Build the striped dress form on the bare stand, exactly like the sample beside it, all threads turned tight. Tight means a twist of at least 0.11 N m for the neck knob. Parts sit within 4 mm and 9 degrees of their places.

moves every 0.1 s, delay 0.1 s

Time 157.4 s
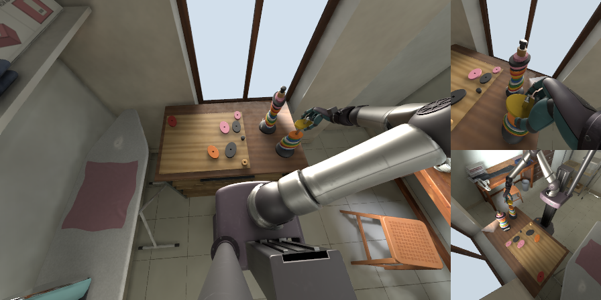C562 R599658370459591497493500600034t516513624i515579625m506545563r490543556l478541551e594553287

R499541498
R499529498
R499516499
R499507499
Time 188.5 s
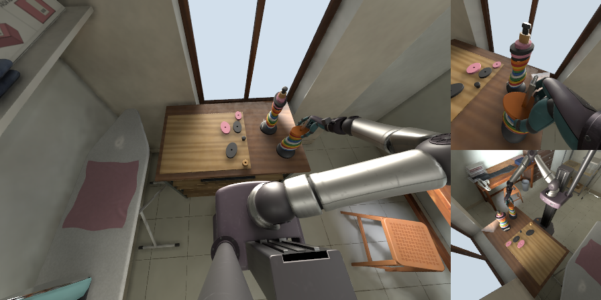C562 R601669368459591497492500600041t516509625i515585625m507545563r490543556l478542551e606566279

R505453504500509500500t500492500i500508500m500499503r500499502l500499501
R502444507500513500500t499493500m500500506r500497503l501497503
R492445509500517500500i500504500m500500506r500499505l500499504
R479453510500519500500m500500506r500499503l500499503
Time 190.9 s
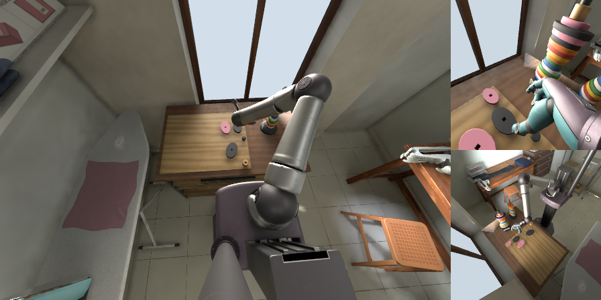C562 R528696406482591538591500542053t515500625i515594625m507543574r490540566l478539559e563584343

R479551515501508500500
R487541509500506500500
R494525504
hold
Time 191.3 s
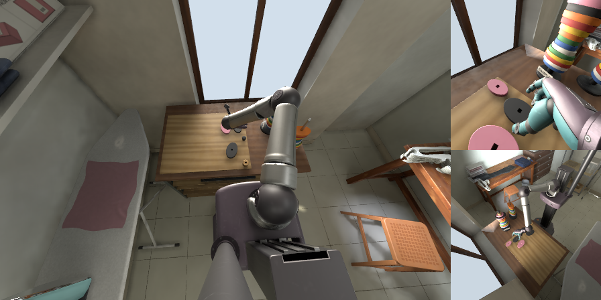C562 R520713412487591540595500532053t515500625i515594625m507543574r490540566l478539559e552601350

hold
R500500499
hold
hold
hold
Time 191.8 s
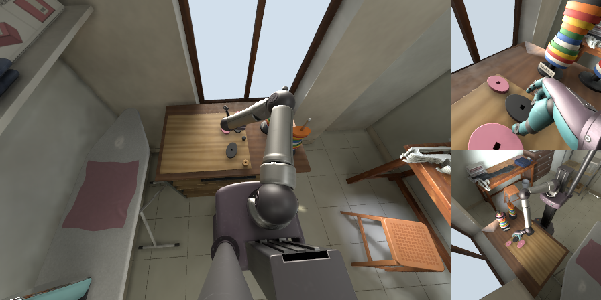C562 R520716413487591540595500531053t515500625i515594625m507543574r490540566l478539559e550604351

hold
R502499500
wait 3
R501499499
hold
hold
R501508499t500503500i500495500
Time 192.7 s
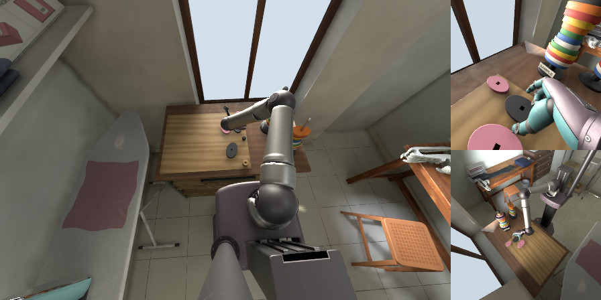C562 R520716413487591540595500531053t515500625i515594625m507543574r490540566l478539559e550604351

R501516500500499500500
R501519500t500503500
R501515500t500503500i500496500
Rt500503500i500495500
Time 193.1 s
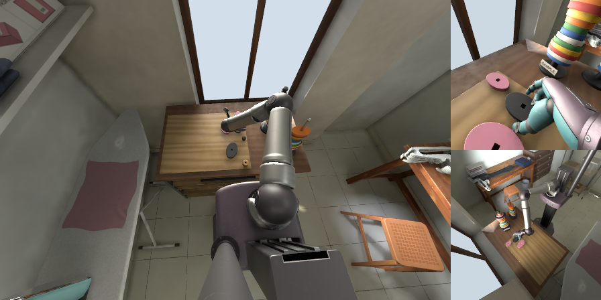C562 R520722413487591540595500532047t515503625i515588625m507543574r490540566l478539559e549608352

R501503499t500503500
Rt500503500i500495500
Rt500503500i500495500
Rt500503500i500495500
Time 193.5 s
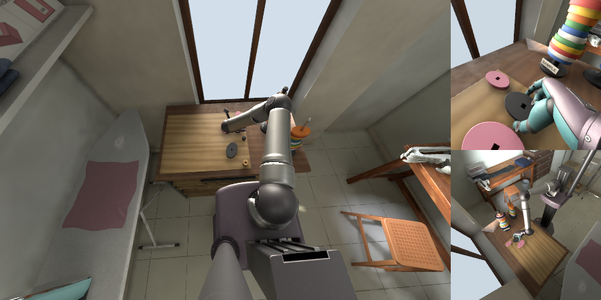C562 R520722413487591540595500532043t516505625i515582625m507543574r490540566l478539559e549609352

Rt499502500i500498500
Rt500509500i501492499m500500498r500500498l501500499
Rt500516499i501485498m500500497r500500497l501500497
Rt500518499i501484498m500500497
R501498499t500520499i501483498m500500497r500500497l501500497
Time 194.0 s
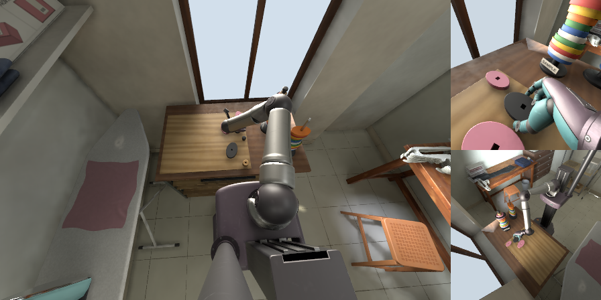C562 R520722413487591539595500532040t516507625i515581625m507543572r490540563l479539557e549609352

R504485498501498500500i502482498m500500497r500500497l501501497e509491498
R508470496501496500500m500500497
R516452492501491500500m500500497r500500497l500500498
R524442488500486500500m500500497l500500498
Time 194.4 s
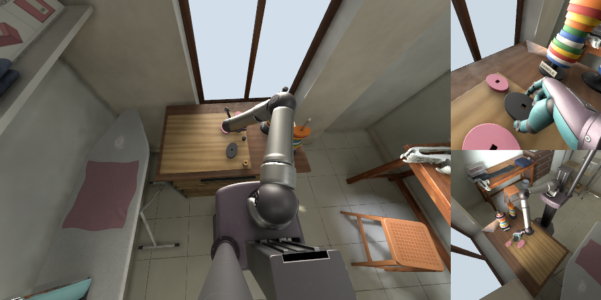C563 R522717412486591540594500535040t515507625i515581625m507543568r490540561l479540554e552606351

R532437484500481500500t502519498m500500497r500501497l500500498
R537437481500478500500
R540439479500476500500m500501497r500501498l500501499e547434454
R540441477500476500500e545436446
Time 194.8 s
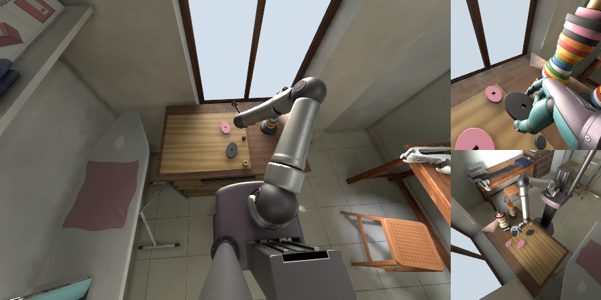C562 R533695407476591535583500556040t515507624i516581625m507544565r490541557l479540552e567580339

R541442474500475500500e540440440
R540443471500475500500m500501499r499501499l500501499e533442434
R540445469500474500500e528447429
R540447466500474500500e523453426
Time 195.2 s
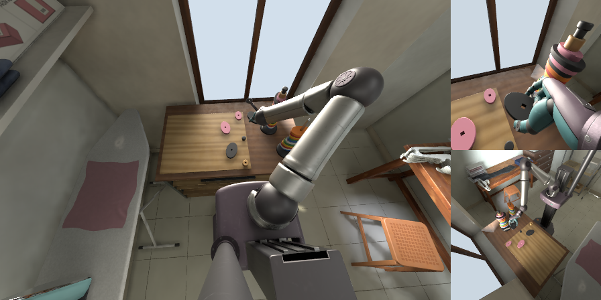C562 R544678399468591528566499575040t515507624i516581625m507545563r490542557l478541551e577565324

R541448465499474500500e521461424
R541449464499474500500e519468424
R543450464500475501500e517477427
R545451466500475501500e514484431
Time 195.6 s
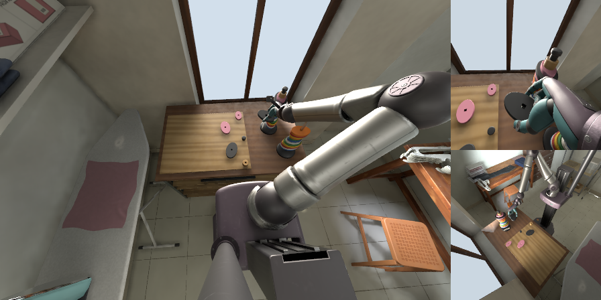C562 R559659386461591516538500593041t515507624i516581625m507545562r490542556l478541551e586548294

R548452470501476501500e512491440
R552454473500476500500e510497450
R556456477500477500500e512503462
R560460480500477500500
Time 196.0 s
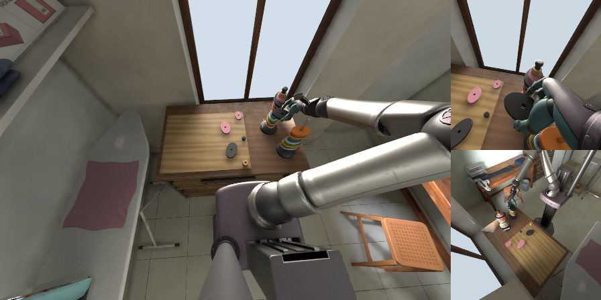C562 R573646378459591506515500599041t515507624i516581625m507545562r490542556l478541551e588546279

R562470481500477501500
R561481481500477501500t503519499i501482497r500501499
R552495482499479501500
R540504485499483500500
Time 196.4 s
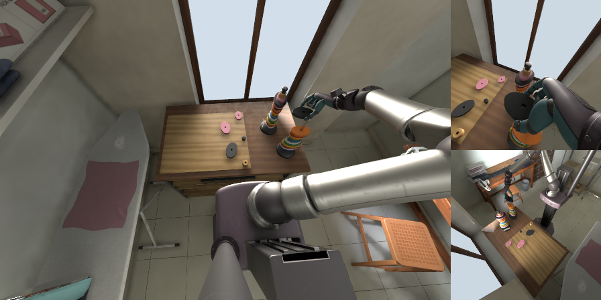C562 R595636371458591494485500599041t516507624i515581625m507545562r490543556l478541551e597553272

R523506490499489500500
R510504495500495500500
hold
hold
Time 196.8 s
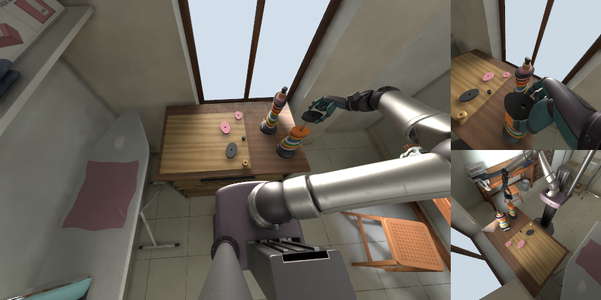C562 R601638368459591490476500597041t517507624i515581625m507545562r490543556l478541551e600557273

Rt500519499
hold
hold
hold
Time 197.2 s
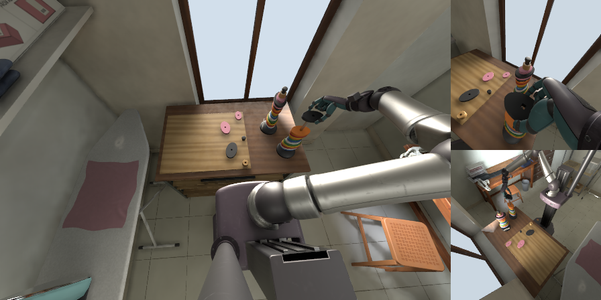C562 R601638368459591490476500597041t516507625i515580625m507545562r490543556l478541551e601557273

R497499499
hold
hold
hold
hold
